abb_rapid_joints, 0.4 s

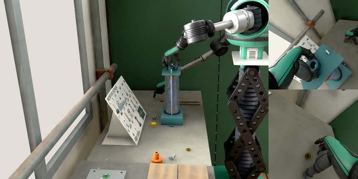R joints 23 24 -42 58 4 -38 55, 524 -260 31, 0 0 -100, 97 -25 0, 72, tips 15 -12 123, 15 106 124, 6 43 74, -10 40 66, -21 39 59. L joints 83 41 -101 124 39 -73 84, 408 39 333, 0 0 -100, -99 17 0, 37, tips 15 -20 124, 24 -71 125, 6 -72 125, -10 -43 56, -22 -41 51. Torso joints 440. Base. Camera 165 1783 795, 25 -91 -32, -97 -25 -5
T_ROB_R: MoveAbsJ [23.2,24.4,-41.7,57.8,4.0,-38.0,54.5], vmax, fine, tool0;
T_ROB_R: g_MoveTo 71.8;
T_ROB_R: Set_thumb [14.8,-12.2,122.8];
T_ROB_R: Set_index [14.7,105.8,123.5];
T_ROB_R: Set_middle [6.3,43.4,74.0];
T_ROB_R: Set_ring [-9.6,40.1,65.8];
T_ROB_R: Set_little [-21.1,39.5,59.5];
T_ROB_L: MoveAbsJ [82.6,40.8,-100.5,123.7,39.2,-73.1,83.7], vmax, fine, tool0;
T_ROB_L: g_MoveTo 36.6;
T_ROB_L: Set_thumb [15.4,-19.8,124.2];
T_ROB_L: Set_index [24.1,-71.2,125.1];
T_ROB_L: Set_middle [6.1,-71.7,124.8];
T_ROB_L: Set_ring [-10.4,-43.0,55.9];
T_ROB_L: Set_little [-21.9,-41.4,51.1];
Set_torso [439.9];
Set_base [0.0,0.0,0.0];

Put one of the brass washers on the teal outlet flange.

T_ROB_R: MoveAbsJ [23.2,24.5,-41.7,57.9,4.0,-38.0,54.6], vmax, fine, tool0;
T_ROB_R: g_MoveTo 71.9;
T_ROB_R: Set_thumb [14.8,-12.6,123.5];
T_ROB_R: Set_index [14.7,106.0,123.9];
T_ROB_R: Set_middle [6.3,43.7,73.8];
T_ROB_R: Set_ring [-9.6,40.2,65.4];
T_ROB_R: Set_little [-21.6,39.5,59.6];
T_ROB_L: MoveAbsJ [85.7,42.2,-97.1,127.1,44.5,-76.6,82.3], vmax, fine, tool0;
T_ROB_L: g_MoveTo 53.2;
T_ROB_L: Set_thumb [15.3,-12.6,124.3];
T_ROB_L: Set_index [24.1,-80.9,125.0];
T_ROB_L: Set_middle [6.1,-79.8,124.8];
T_ROB_L: Set_ring [-10.3,-41.3,63.2];
T_ROB_L: Set_little [-21.4,-39.8,55.8];
